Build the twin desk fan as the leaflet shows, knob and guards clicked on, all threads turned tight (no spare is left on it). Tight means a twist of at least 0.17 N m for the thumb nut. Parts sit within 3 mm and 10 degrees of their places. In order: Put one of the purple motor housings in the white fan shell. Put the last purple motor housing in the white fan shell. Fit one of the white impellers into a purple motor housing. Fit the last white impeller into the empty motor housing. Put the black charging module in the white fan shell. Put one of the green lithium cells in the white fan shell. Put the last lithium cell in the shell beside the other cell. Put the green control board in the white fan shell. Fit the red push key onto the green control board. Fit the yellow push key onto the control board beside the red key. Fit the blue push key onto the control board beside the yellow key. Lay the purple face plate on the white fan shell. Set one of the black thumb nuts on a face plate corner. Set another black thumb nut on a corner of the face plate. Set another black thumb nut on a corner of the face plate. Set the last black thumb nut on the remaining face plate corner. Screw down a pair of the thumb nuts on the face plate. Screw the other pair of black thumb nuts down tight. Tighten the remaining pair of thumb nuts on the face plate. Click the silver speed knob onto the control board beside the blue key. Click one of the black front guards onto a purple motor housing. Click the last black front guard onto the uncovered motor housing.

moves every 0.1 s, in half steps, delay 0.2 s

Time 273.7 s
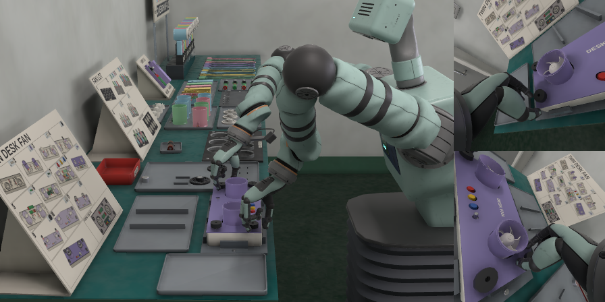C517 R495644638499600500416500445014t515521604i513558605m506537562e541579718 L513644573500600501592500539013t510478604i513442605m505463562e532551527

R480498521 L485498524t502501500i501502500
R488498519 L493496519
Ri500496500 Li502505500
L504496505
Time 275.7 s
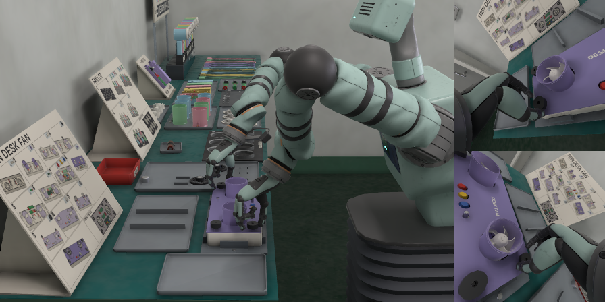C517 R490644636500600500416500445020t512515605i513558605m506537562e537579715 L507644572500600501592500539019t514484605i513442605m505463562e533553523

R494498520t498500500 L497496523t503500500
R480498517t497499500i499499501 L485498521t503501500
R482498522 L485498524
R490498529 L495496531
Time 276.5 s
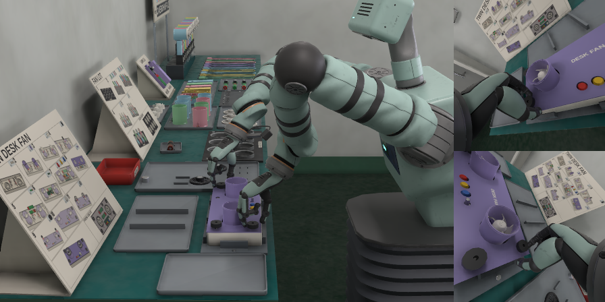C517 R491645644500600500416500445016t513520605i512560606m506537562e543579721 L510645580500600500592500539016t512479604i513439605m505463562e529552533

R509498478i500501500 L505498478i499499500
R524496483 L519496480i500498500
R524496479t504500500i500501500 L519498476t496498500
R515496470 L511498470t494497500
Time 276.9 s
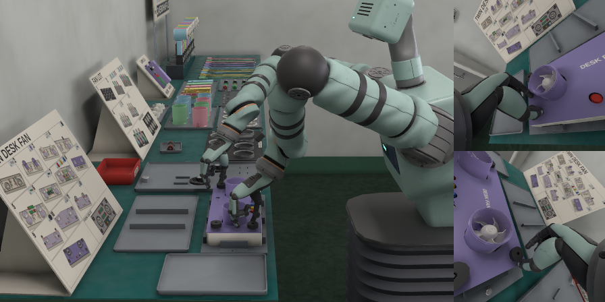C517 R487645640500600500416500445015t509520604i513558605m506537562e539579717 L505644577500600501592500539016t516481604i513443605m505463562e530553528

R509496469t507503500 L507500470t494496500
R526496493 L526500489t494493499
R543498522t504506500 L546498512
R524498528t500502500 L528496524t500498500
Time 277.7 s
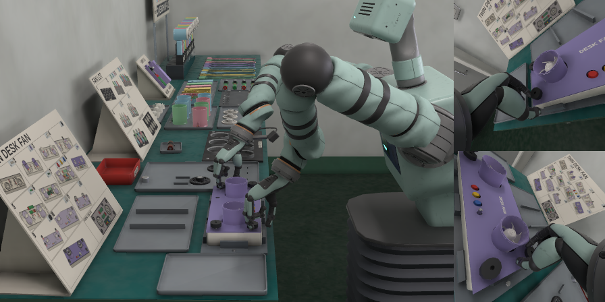C517 R494644640499600500416500445016t514521605i514561606m506537562e541578719 L511644575500600500592500539015t512479604i512438606m505463562e531552529

R494498529i499496500 L501496530i501505499
R478498504i499494499 L478496507i501507499
R461496475i500497499 L457496483
R480496469i500500499 L475498474i500501500
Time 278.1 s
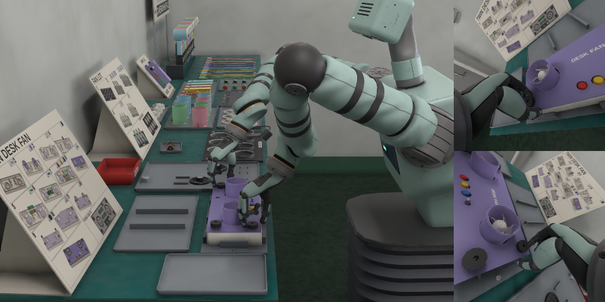C517 R491645645500600500416500445015t513520605i513559606m506537562e542578720 L509644580500600500592500539015t512480604i513440605m505463562e529553532

R511498479i500501500 L506498479i499498500
R524496483 L519498480
R523496478 L519498476t496499500i500499500
R514496469t505501500 L511498470t494498500
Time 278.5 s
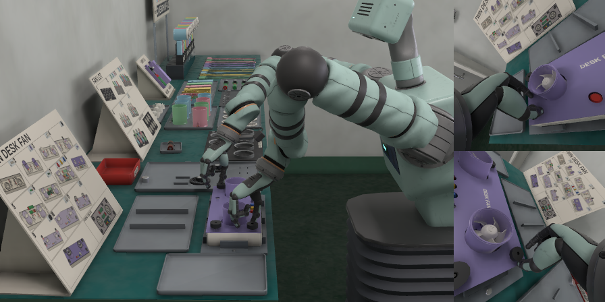C517 R487645640500600500416500445015t510520604i513558605m506537562e539579717 L505644577500600501592500539015t516481605i513443605m505463562e530553528

R511496470t506503500 L505500469
R528498494 L526500489t494495499e502494505
R543498522t504506499 L547498513t497494499
R523498530t500502500 L527496525t501498499
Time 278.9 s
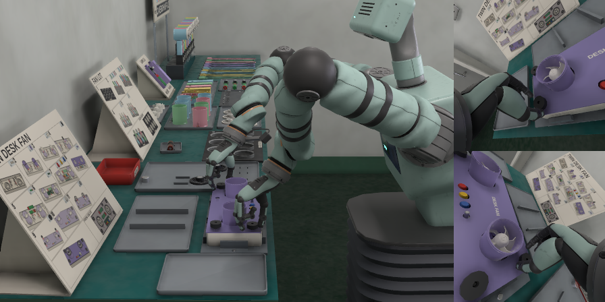C517 R491644636500600500416500445019t512516605i512558605m506537562e537579714 L507644572500600501592500539018t513484605i513442605m505463562e532554522

R494498521t498500500 L497496523t502500500
R480498517 L486498520
R482498522 L485498524
R491498531 L495496531t501501500i501504500
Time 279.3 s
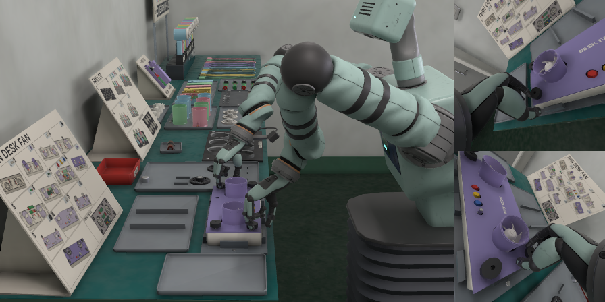C517 R494644639499600500417499445015t514521604i513560605m506537562e541579718 L512645574500600500592500539015t512479604i512439605m505463562e531552528

R494498529i500496500 L498496530i501505500
R479498502i500495500 L478496509i501507499
R461496475 L457496483
R480496469i500499500 L476498472i500501500
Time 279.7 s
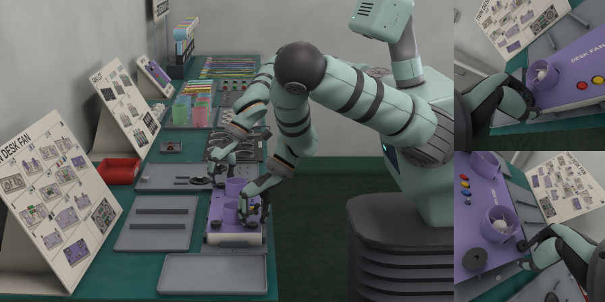C517 R491645645500600500416500445015t513520604i513559606m506537562e542579720 L509645580500600500592500539015t513480604i513440606m505463562e529552532

R509498478i500501500 L507500477i500499500
R524496483 L521498481i500498500
R523496481 L519496476t495499500i500499500
R515496472t506501500 L509498469
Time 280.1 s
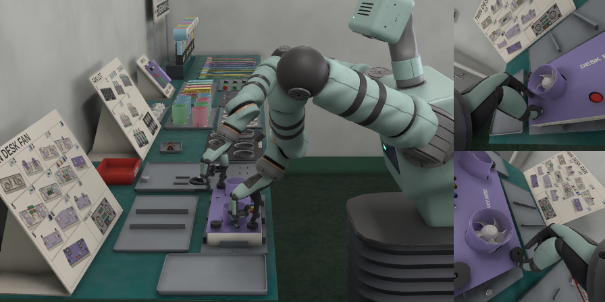C517 R488645640500600500416500445015t509519604i513558606m506537562e539579717 L505645576500600501592500539015t517481604i513442605m505463562e530553527

R511498470t507502500 L505500469t494496499
R526498493t507505500 L525500490t494494499
R541498521t504506500 L546498515t497494499
R526498529t499502500 L528494524t501499500
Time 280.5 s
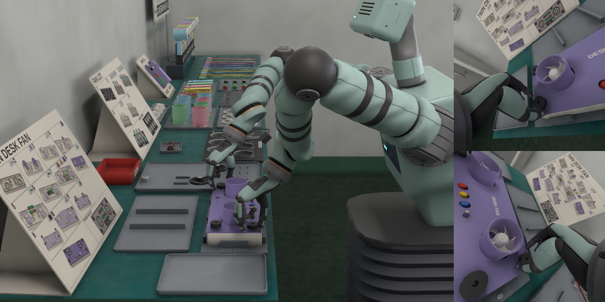C517 R491645636500600500416500445019t512516605i513559606m506537562e537579714 L507645572500600501592500539018t513484605i513442605m505463562e532553523

R496498521t498500500 L498496521
R480498517 L485498521
R480498521i499497499 L485498526t501501500
R489498530i499496499 L495498531
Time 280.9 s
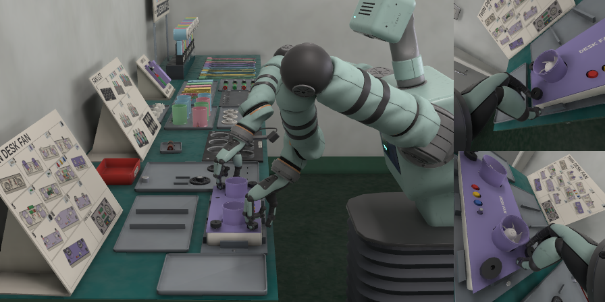C517 R494644639499600500417500445016t514521605i513562606m506537562e541579719 L512645575500600500592500539015t512479604i512439605m505463562e530552529

R494498529i499496499 L499496529i502505499
R478496504i500494499 L478494507i501506499
R461496475i500498500e467500463 L457496483
R480496469 L475500474i499501500
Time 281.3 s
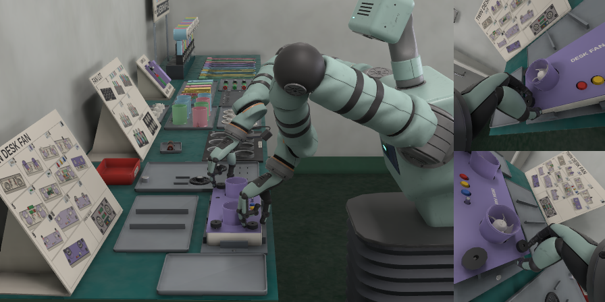C517 R491645644500600500416500445015t513520605i512559605m506537562e543579721 L510645580500600500592500539016t512480604i513439605m505463562e529552533

R509496478i500501500 L506500479i499499500
R523496482 L521496481
R523496481 L521496477
R515496483t505502500 L513498480
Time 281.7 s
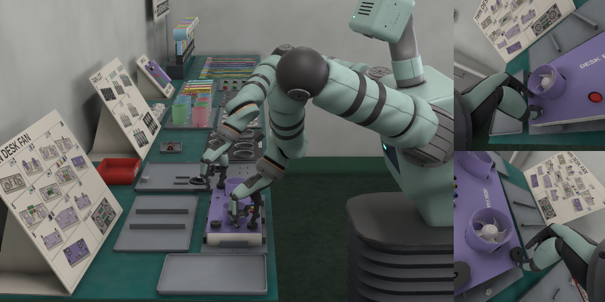C517 R487645640500600500416500445016t510519605i512558605m506537562e539578717 L505645577500600501592500539015t516480604i513442605m505463562e530553528

Lt493501501
Rt507504499 Lt491500501
Rt508505499 Lt488499500
R505496491t509507499 L505500489t486499500
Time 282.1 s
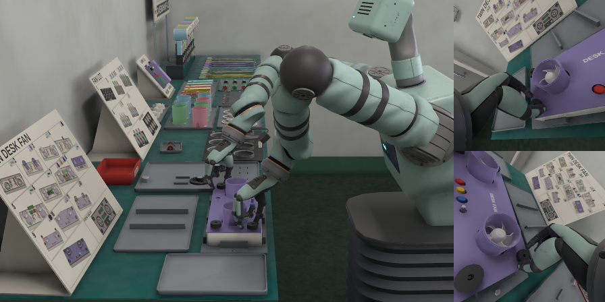C517 R490645639500600500416500445018t508517605i513558605m506537562e538578716 L507644575500600501592500539016t522481605i512442605m505463562e531553525

R505496482 L504500479t485498499
R508494475t509508499 L506500474t484498499
R530494490t510510499 L530500486t482495498
R544496516 L546498506t486492497
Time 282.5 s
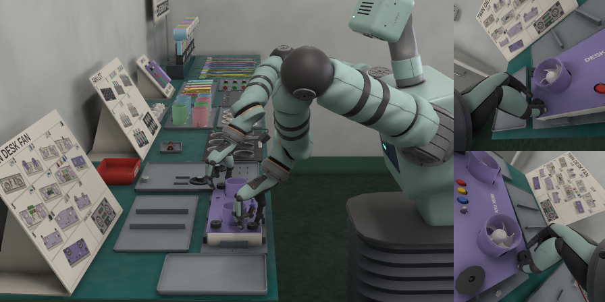C517 R490645637500600500416500445020t510515604i513558605m506537562e537578714 L507644573500600501592500539020t521485605i512442605m505463562e532554523

R522498527t498500500 L527496523t500498500
R493498523t495496501 L496496525t506500501
R481500520t495496501 L484498523t508501501
R479500523i499500500 L485498526i501501501
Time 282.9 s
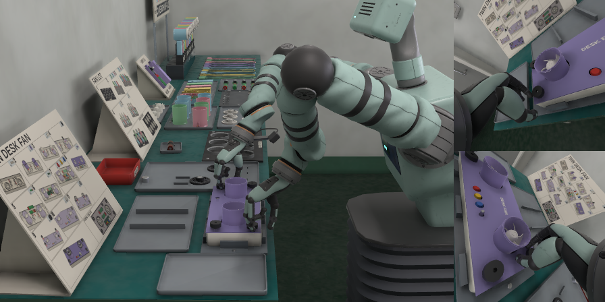C517 R495644639499600500416499445012t517524604i513559605m506537562e541578718 L513645574500600501592500539014t506479604i512441605m505463562e531552527

R485500533 L493498530
R492500534t499499500 L497496532i501505500
R477498506i499495500 L478496511i502507499
R461494475 L459496484i501507499
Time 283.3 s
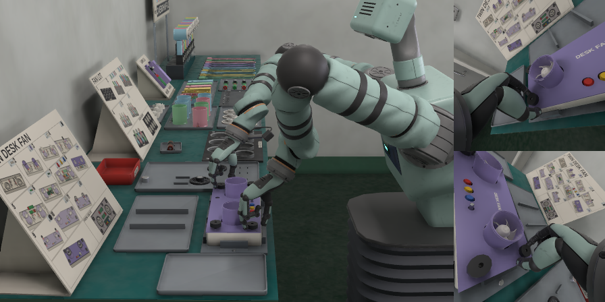C517 R492645642500600500417500445016t513521605i513562606m506537562e542578720 L510645577500600501592500539017t512479604i512437606m505463562e529552531

R480496469i500499500 L476498472t501501500i500501499
R511496479 L507498477
R524496483 L519496480t499499500i500498500
R522496480 L519498476t496498500i500498501
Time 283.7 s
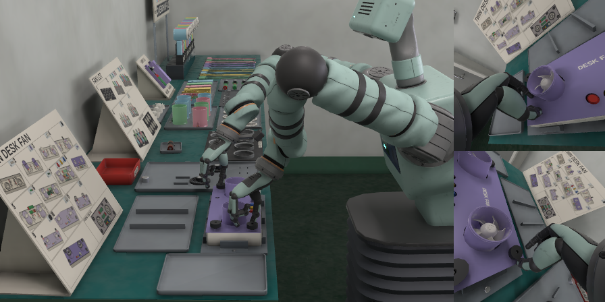C517 R486645641500600500416500445015t512519605i512558606m506537562e539578717 L504645577500600501592500539015t514481605i513444605m505463562e530554528

R513496471t504502500 L510498471t494497500
R511496470t507503500 L507500470
R530496490t509506500 L527500487t494494499
R544496520t506508499 L546498512t497494499
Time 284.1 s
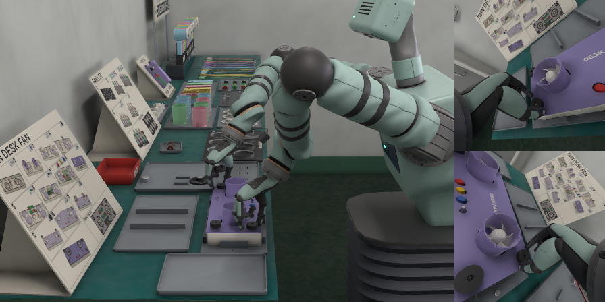C517 R490645638500600500416500445020t507515604i513558605m506537562e538579715 L507644574500600501592500539019t516484605i513441606m505463562e531554524

R524498528t500502500 L528496524t501499500
R494498521t498500500 L497496523
R480498517 L485498521t502501500
R482498522t498499500 L485498526i501503499
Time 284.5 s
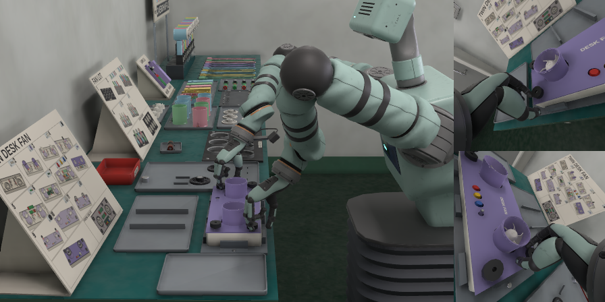C517 R495645639499600500416499445015t515521604i513560606m506537562e541578718 L513645574500600500592500539015t511479605i512440606m505463562e531553527

R489498530t499499500 L493496530i501505499
R493500530i499496499 L498496530
R477498506i500495499 L479496510i501507499
R463496476 L459496484
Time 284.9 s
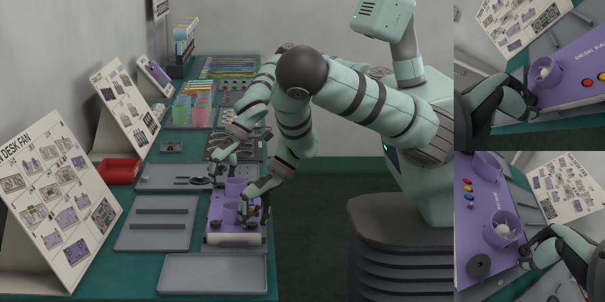C517 R491645643500600500416500445016t513520604i513562606m506537562e543578720 L510645579500600501592500539016t512480604i512438606m505463562e529553532

R480496469i500499500 L475498474i500500501
R509496478i500501500 L506498476i500498500
R523496482 L520496479
R523496478 L519498476t495499500i500499500
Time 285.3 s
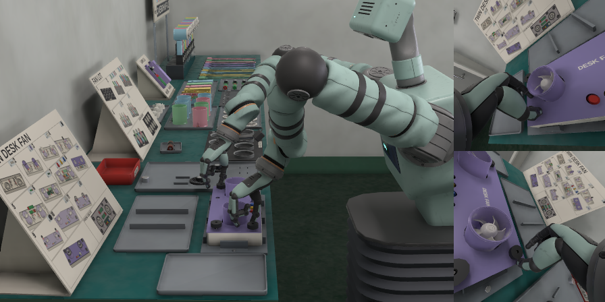C517 R487645641500600500416500445016t511519605i513558605m506537562e539578717 L504645577500600501592500539015t516481605i513442606m505463562e530554527

R515496472t505503500 L511498470
R509496469t507504500 L504500466
R518496478t509506500 L513500475t492495499
R527494491t514509500 L523500489t488492499
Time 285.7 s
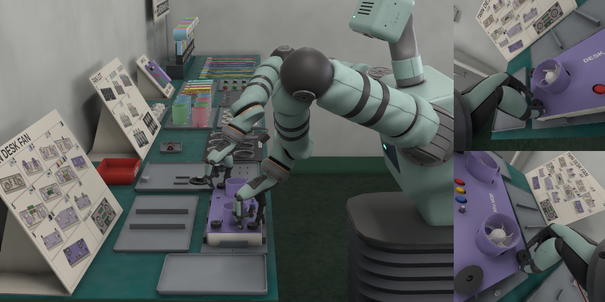C517 R489645638500600500416500445019t505516604i513559605m506537562e538579715 L507644574500600501592500539019t521484605i513441605m505463562e531554524

R511494514t509508499 L514498512t490491498
R491498531t501501500 L499496533t497498500
R488500528t497498500 L494496529t501501500
hold
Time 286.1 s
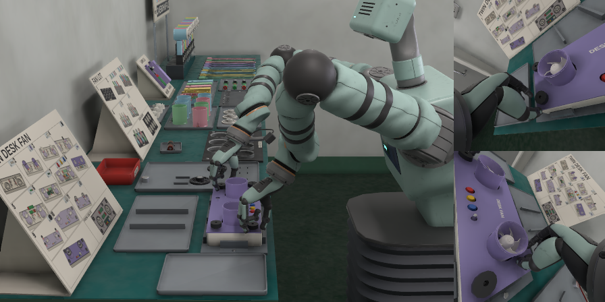C517 R492644637499600500416500445013t517523604i513559605m506537562e540578717 L509645573500600501592500539013t511478604i513441605m505463562e531554526

Rt497499500
hold
hold
hold
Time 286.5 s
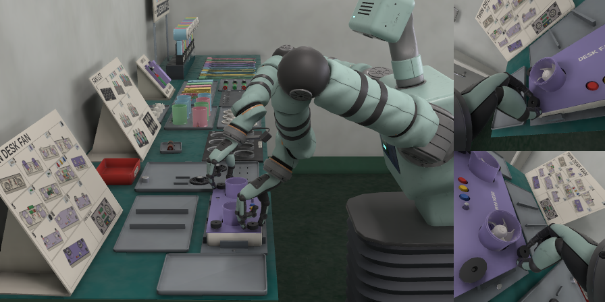C517 R491645640500600500416500445015t513520604i513559605m506537562e540578717 L508645576500600500592500539015t512480604i513441605m505463562e530554527

hold
hold
R503480499 L502482501
R504464500500504500500 L500464500500502500500
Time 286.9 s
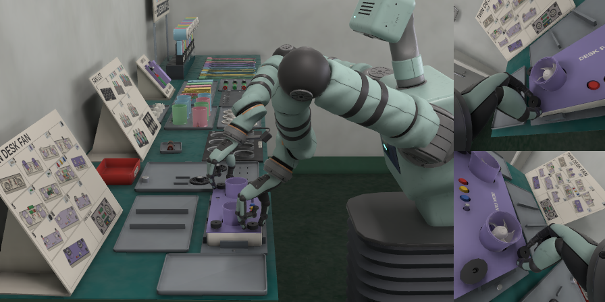C517 R491645640500600500416500445015t513520604i513559605m506537562e540578717 L508645576500600501592500539015t513480604i513441605m505463562e530554527

R510452498500514500500 L496452500500512500500
R514450498500524500500t500498500i500502500 L489450499500524500500t500502500i500498500
R521464498500540500500e496474487 L476464499500540500500
R529484497500554500500e486476475 L469484500500554500500
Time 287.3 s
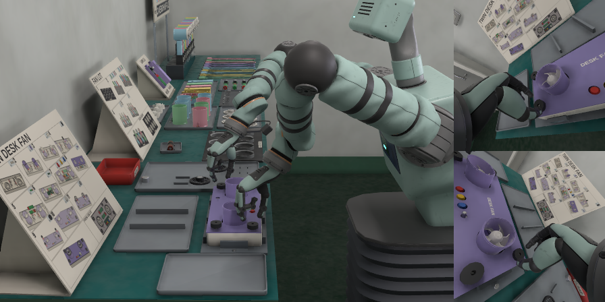C517 R491639640500600500414500449015t513520604i513559605m506537562e541575718 L508639576500600501594500535015t513480604i513441605m505463562e534550524

R531496496502562501500e477482466 L462496499500560500500e519534440
R533496497502564501500 L460498500500564500500e520530447
R535496498501566498500 L462498501501566503500e519530454
R536498500501566498500 L463500501501564503500e513528466
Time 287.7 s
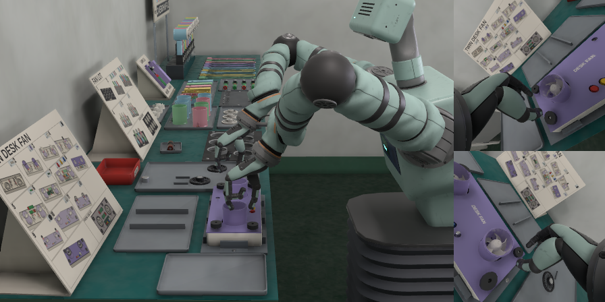C517 R497634640499600500401499485018t512518604i513561605m506537562e539570713 L501634576501600500600499499018t512482604i513439606m505463562e539554511

R536498500502566501500 L464502500502562501500e507518481
R534500499502566501500 L466510501502556501500e497518492
R532504499501562498500 L475520501502542501500
R530510498501556498500 L484528501502528501500
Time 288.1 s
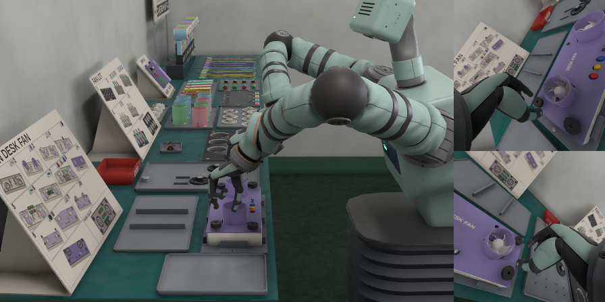C517 R505634640499600500408500539018t512518604i513561605m506537562e532566699 L492635576500600499585499448018t512482604i513439606m505463562e542560504

R525522499503544499500 L495528502500516500500
R518530500503530499500 L501522503t500498500i499502500
R511528501500514500500 L502516501t500496500i500505499m500500499
R504522502t500502500i500498500 L502512501t500499500i500502500m499500500
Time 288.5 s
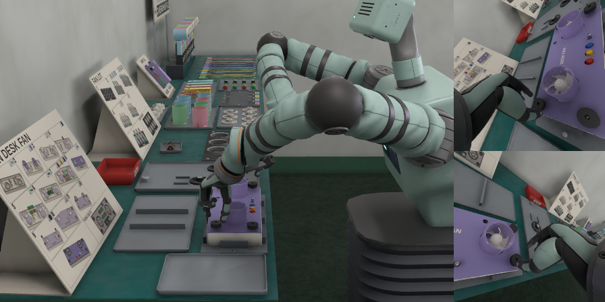C517 R510638639500600500429500570018t512518604i513561605m506537562e527568690 L488641576500600500574500433018t512482604i513439606m505463562e539563504

R502516501t500503500 L504506502m500500501
R502512501t501508499i501494499m500500498 Lm500500501
R502506501500500500500t500501500i500499500m499500500
Rt500499500m500500501
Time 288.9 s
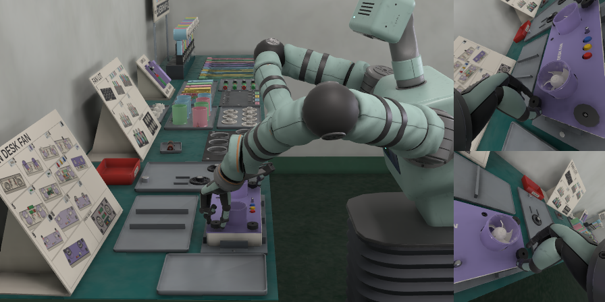C517 R511643639500600500432500573015t513520604i513559605m506537562e526571689 L488644576500600500574500433015t512480604i513441605m505464563e539565504

Rt500498501
hold
Rt500499500
hold
hold
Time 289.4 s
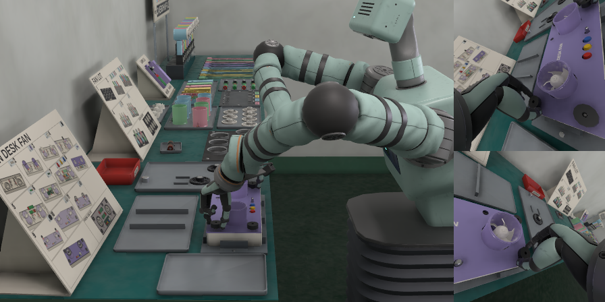C517 R511644639500600500432500573015t513520604i513558605m506537563e526571689 L488644576500600500574500433015t512480604i513441606m505464563e539565504

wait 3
R503498504 L503498504
hold
hold
L502496501
hold
hold
R491496487 L491496487
R482496473 L485494472
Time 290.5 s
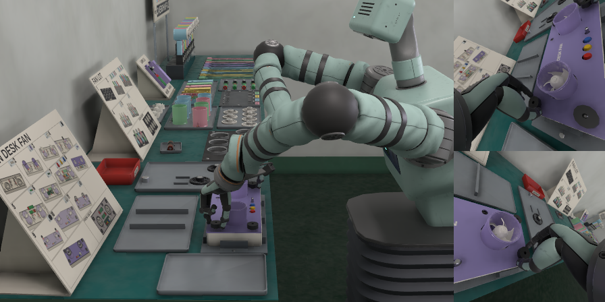C517 R511644639500600500432500573016t513520604i513558605m506537563e526571690 L488644576500600500574500433015t512480604i513441606m505464563e538565505

R497496471 L501496471502500501500
R517496480 L521498481
R522496500 L521496502
R514498521 L511496522
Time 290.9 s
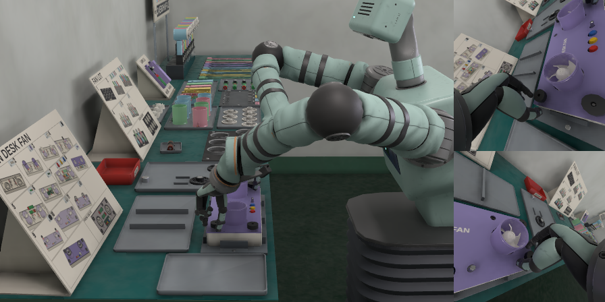C517 R509644635500600500432500573016t513520604i513558605m506537563e525571685 L487644572500600500574500433015t512480604i513441606m505464563e541565502

R515500528 L512498529
R522498527 L519496528
R530496520 L529494522i501503499
R528498515i499494500 L528496516i501505499
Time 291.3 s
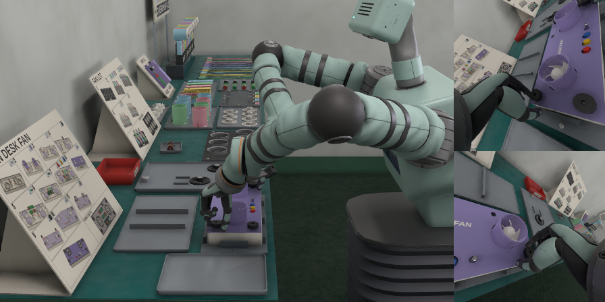C517 R512644637500600500432500573018t513520604i514563606m506537563e526570688 L489644574500600500574500433017t512480604i512438606m505464563e540565502

R501498525i499493499 L500498527i501507499e476496530
R470498536 L468498535i501507499e462494548
R469500520i500499500 L469498516i500502500e479502523
R484498492i500501500 L488498489i500499500e501502498
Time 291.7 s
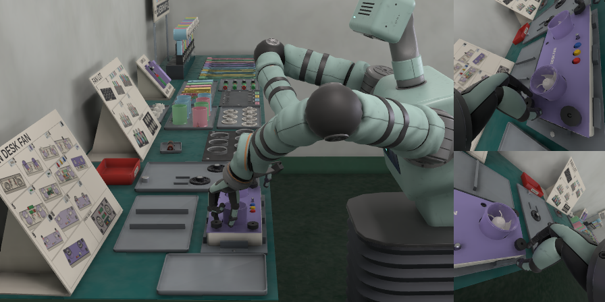C517 R514644642500600500432500573015t513520604i512558605m506537563e527570693 L491643580500600500574500433015t512480604i513442605m505464563e537564507

R490496475t501501500 L493498474t499498500
R486496475t503502500i500501500 L487498473t497497500
R477496484t505502500 L479498480t495497500
R477498488t506504500 L478500486t494495499
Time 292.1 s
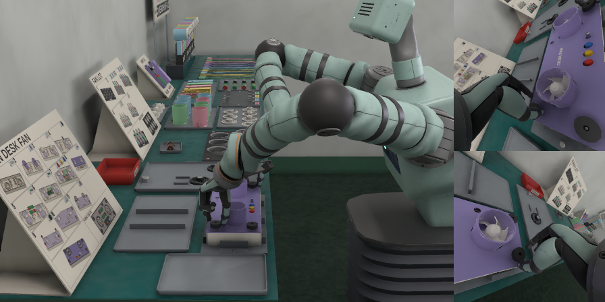C517 R511644642500600500432500573016t509519604i512558605m506537563e527571691 L488644579500600500574500433017t517482605i513442605m505464563e537564506

R503498477t506507500 L505500478t495493499
R532498465t504507499 L536498469
R533496483t500502500 L537494485t501499500
R521496511t498499500 L520494513t502501500
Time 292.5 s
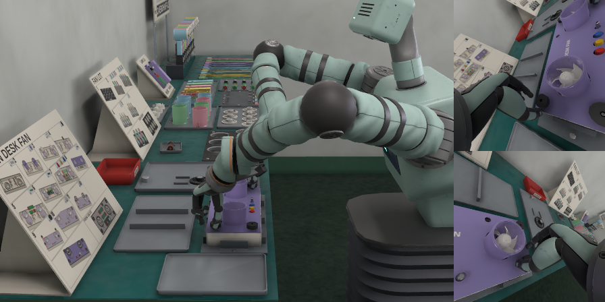C517 R507644637500600500432500573016t514519605i512558605m506537563e525571687 L485644574500600500574500433015t511480604i513442605m505464563e539564504

R516498526 L513498527
R521498529 L519498530
R530498520i499495499 L528496524i501503500
R528496515i500494499 L528496516t500501500i501505500
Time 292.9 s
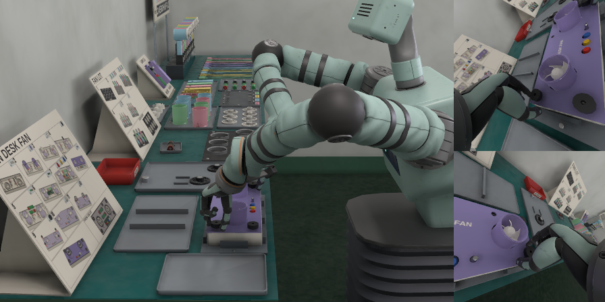C517 R511644636500600500432500573016t513521605i513562606m506537563e525570687 L489644574500600501574501433015t512479604i512439605m505464563e541565502

R501496525i500493499 L499496524i501506500
R470498536 L469498534i500506499
R470500519i500500501 L469500516i500501500
R484500492 L487500491i500499500
